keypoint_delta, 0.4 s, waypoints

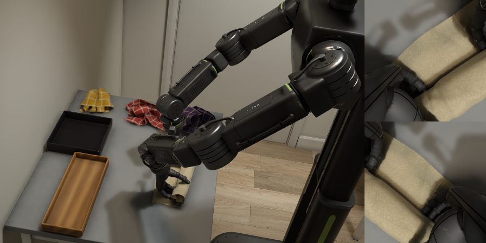R 126 1070 1118, 76 61 -23, -60 79 8, 51, tips 12 9 105, 18 72 105, 3 72 105, -11 71 102, -24 73 92. L 109 1076 993, 85 53 0, 53 -85 -7, 41, tips 14 -10 104, 17 -63 105, 3 -63 105, -11 -65 102, -23 -58 92. Base. Camera 1111, 7 63 77, 99 -11 0

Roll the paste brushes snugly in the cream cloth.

R521475496483546502433540509t500490500i500508500m500508500r500509500l500507498 L500500500493512501508487499t500483497i500510498m500505499r500502499l500500500 B500500500
